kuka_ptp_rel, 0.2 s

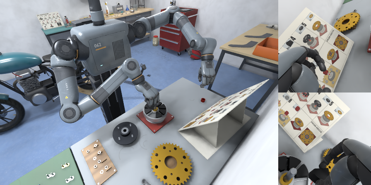R joints 33 27 -60 132 7 -102 67, 433 25 177, 4 1 -100, 99 17 4, 12, tips 16 26 123, 25 64 125, 6 45 65, -13 42 58. L joints 21 101 -32 118 106 -39 -18, 516 348 183, -1 -1 -100, -76 65 0, 21, tips 17 -20 108, 26 -72 109, 6 -44 75, -13 -40 66. Torso joints 733. Base. Camera 780 -296 668, -61 44 -66, 62 78 -6

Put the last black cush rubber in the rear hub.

R: PTP_REL {A1 -2.06, A2 0.69, A3 -3.64, A4 -2.83, A5 -3.54, A6 4.35, A7 2.01}
R: GRIP(0.0)
L: PTP_REL {A1 0.03, A2 -0.04, A3 0.00, A4 0.00, A5 -0.06, A6 -0.04, A7 0.06}
L: GRIP(21.0)
